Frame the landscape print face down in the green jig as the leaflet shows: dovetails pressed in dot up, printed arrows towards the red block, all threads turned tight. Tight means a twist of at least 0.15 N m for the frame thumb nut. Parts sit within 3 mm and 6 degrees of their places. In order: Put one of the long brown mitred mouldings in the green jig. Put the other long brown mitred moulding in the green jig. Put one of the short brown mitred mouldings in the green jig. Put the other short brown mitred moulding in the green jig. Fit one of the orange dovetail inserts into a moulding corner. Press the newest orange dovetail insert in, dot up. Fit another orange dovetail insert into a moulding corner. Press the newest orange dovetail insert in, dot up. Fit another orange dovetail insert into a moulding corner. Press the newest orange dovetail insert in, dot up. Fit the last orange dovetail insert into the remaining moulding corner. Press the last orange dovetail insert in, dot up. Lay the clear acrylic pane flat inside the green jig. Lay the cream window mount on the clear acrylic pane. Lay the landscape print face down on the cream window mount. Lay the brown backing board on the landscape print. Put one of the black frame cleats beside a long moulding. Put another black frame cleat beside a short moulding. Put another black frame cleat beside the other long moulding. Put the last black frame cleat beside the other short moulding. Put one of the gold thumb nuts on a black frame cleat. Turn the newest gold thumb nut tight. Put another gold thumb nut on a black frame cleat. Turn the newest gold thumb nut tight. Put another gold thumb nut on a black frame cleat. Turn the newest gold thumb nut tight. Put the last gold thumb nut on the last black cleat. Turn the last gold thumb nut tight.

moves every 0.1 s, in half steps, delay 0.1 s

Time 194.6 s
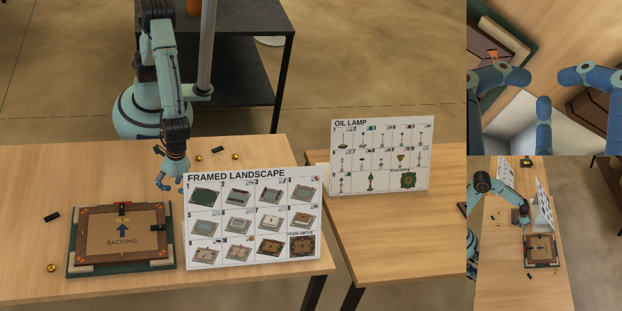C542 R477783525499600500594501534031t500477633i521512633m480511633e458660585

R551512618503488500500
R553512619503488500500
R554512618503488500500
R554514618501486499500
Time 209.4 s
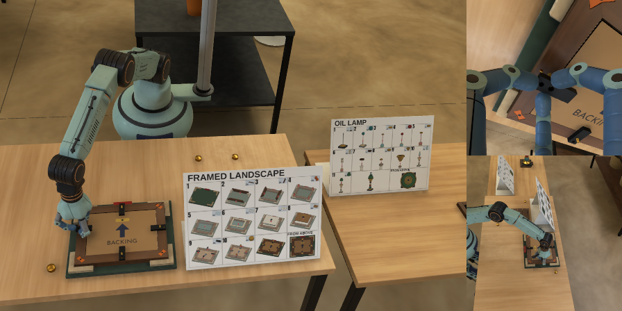C542 R407788478500600501599500516017t500485631i516508632m485508633e428692556

Rt500501500
R499500499
R499504499500500503500
R500510500499500504500
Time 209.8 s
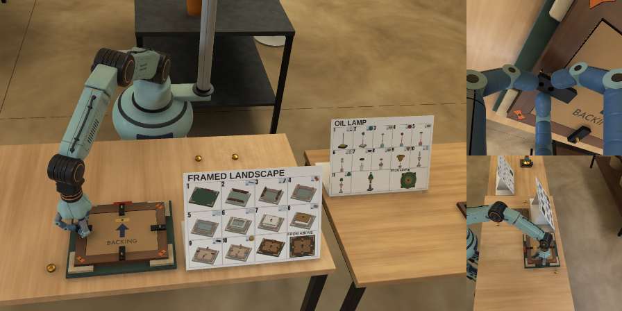C542 R407788478500600501599500516017t500484632i516508632m485508633e428692556

R500512500
R500510500i489499494
R500512500
R500512500
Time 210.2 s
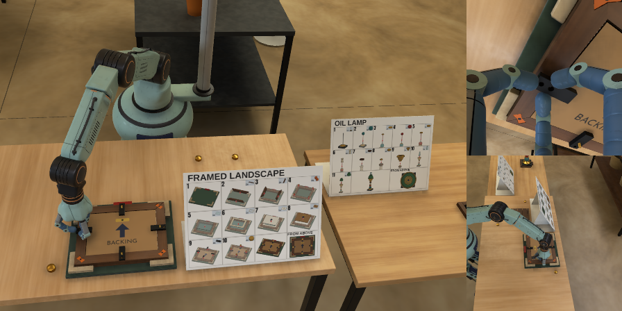C542 R407790478498600500599502516017t500484632i516508632m485508633e428692555

R500512500
R500512500
hold
Rm512499493
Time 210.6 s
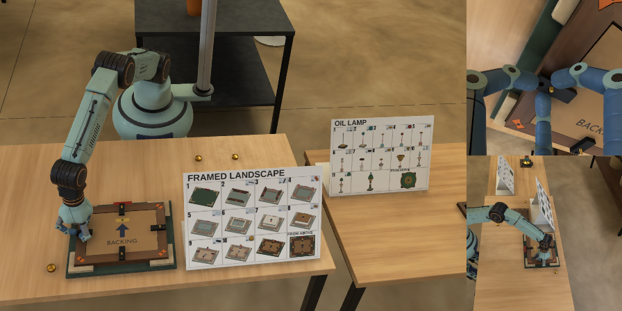C542 R407792478498600500599502516017t500484632i516508632m485508633e428693555

hold
Rt500500501
R500500500501500501500t500500501i492498495m508498495
Rt500500499i497500499m503500499
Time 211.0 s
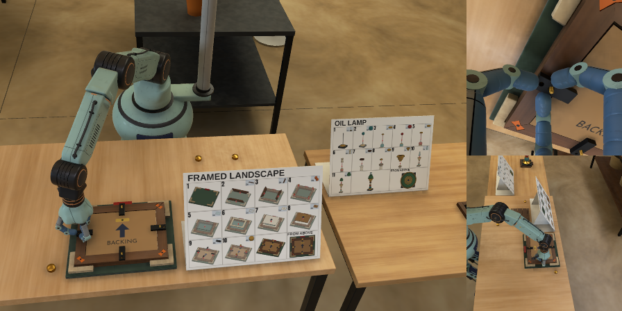C542 R407793478498600500599502516017t500485632i516508632m485508633e428693555

Rt500499499i501501500m499501500
Rt500497500i503502500m497502500
Rt500494500i505503500m495503500
Ri504502500
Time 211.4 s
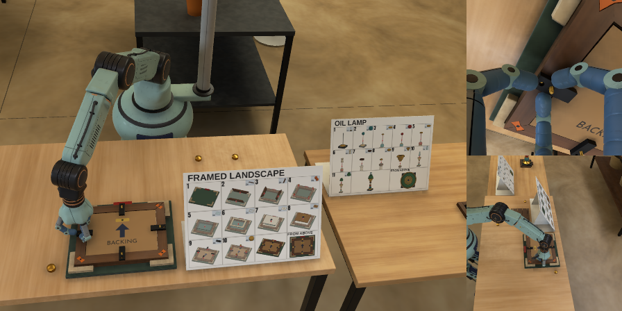C542 R407793478498600501599502516020t500483632i517508632m484508633e428694554

Rt500496500i502502500m498502500
Rt500498501i500501500
hold
hold
R503478503
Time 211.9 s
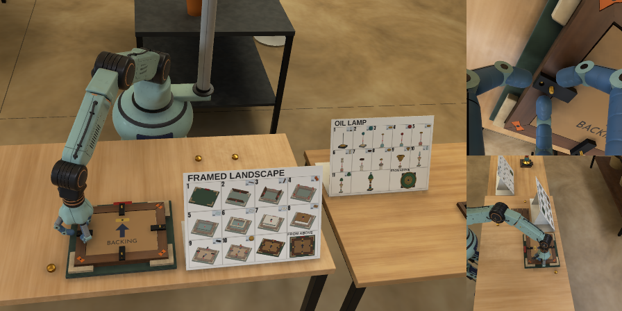C542 R407793478498600501599502516029t500477633i520511633m480511633e428694554

R507458510t500497500i502502500m497502500
R525460531500496500500
R548472557500490500500
R570482583500486500500
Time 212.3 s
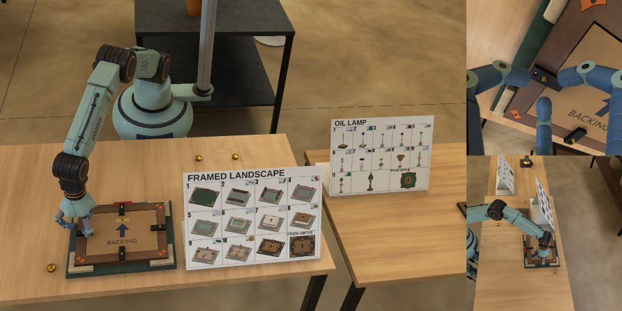C542 R410786481498600500598502517033t500475633i521512633m478512633e430687558

R583490598501486499500
R588496604501486499500
R587500605501484499500
R587502605501484499500
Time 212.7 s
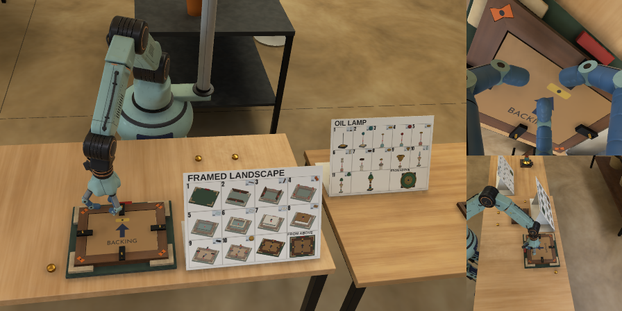C542 R427784501498600499596502528035t500474633i522513633m477513633e439670571

R587506605503486497500
R590508605504484499500
R590510605503484500500
R588510604501484499500
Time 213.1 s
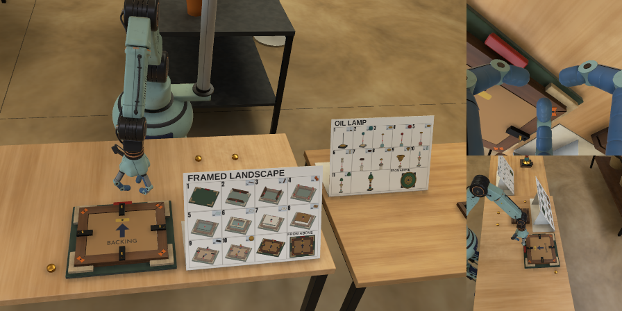C542 R446785524498600500592502539035t500474633i522513633m477513633e447659585

R588510604503484497500
R588512604503484497500
R590514605501484499500
R588512604501484499500
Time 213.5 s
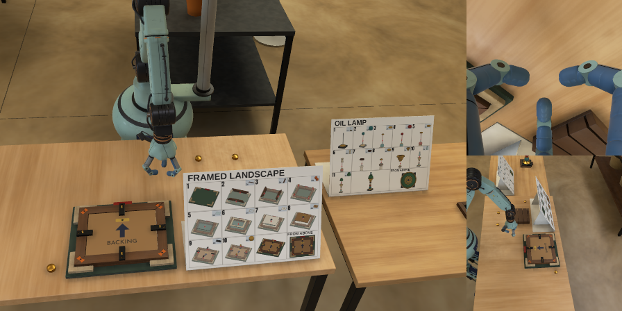C542 R466787547499600500587501550035t500474633i522513633m477513633e453653597

R587512603503486497500
R584514597503486497500
R574518584503486497500
R553522560
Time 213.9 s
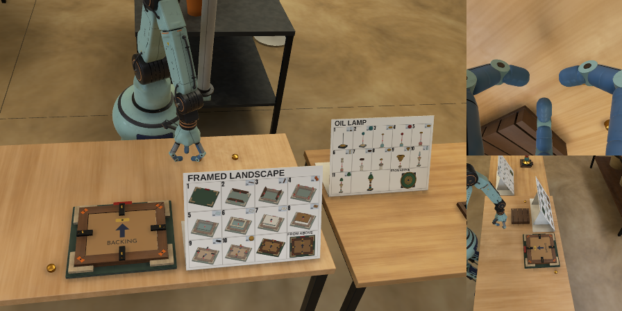C542 R484790570498600500580501560035t500474633i522513633m477513633e458651604

R531524534501496499500
R514518514
hold
hold
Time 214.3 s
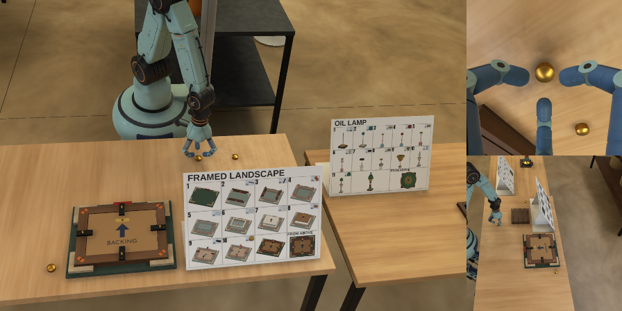C542 R492794579499600500577501563035t500474633i522513633m477513633e464653603

hold
R501516499
R501532499
R501532499
